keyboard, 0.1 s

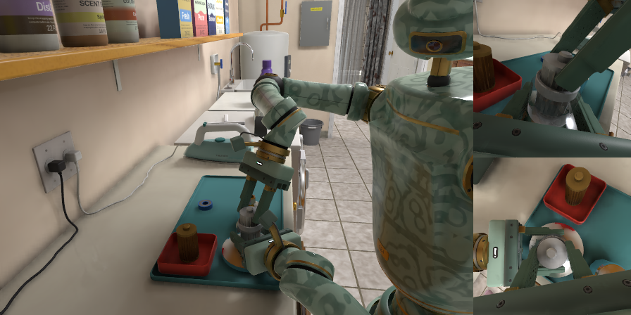R 18 360 568, -36 90 -27, -59 0 80, 42. L 15 416 572, -42 21 88, 90 0 43, 60. Base. Camera 470, -1 38 92, 100 3 0

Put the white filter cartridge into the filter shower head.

R> r1 z13 L> x6
